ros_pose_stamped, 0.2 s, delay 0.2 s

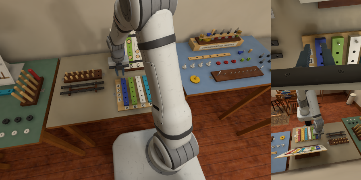R 528 142 64, 1 0 -100, -1 -100 0, 24. Base. Camera -7 138 675, 55 -9 -83, -16 -99 0
pose: {position: {x: 0.5276, y: 0.1418, z: 0.0643}, orientation: {x: 1.000, y: -0.004, z: 0.003, w: 0.002}}
gripper: {position: 0.0235}
base: {forward: 0.0000, left: 0.0000, turn_left: 0.000}

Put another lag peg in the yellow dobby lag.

pose: {position: {x: 0.5600, y: 0.2407, z: 0.0641}, orientation: {x: 1.000, y: -0.004, z: 0.002, w: -0.002}}
base: {forward: -0.0002, left: 0.0000, turn_left: 0.000}
